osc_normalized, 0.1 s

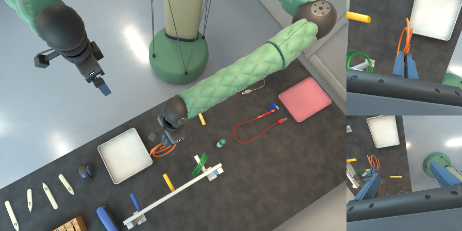R 864 -101 1308, -1 0 -100, -70 -71 0, 110. L 963 113 1031, 32 -14 -94, -74 -65 -16, 5. Camera 1116 175 1896, -29 -6 -96, -19 98 0

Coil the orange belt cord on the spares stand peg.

[0.003, -0.002, -0.002, 0.000, 0.000, 0.000, -1.00, 0.106, -0.010, 0.005, -0.010, -0.010, 0.009, 1.00]
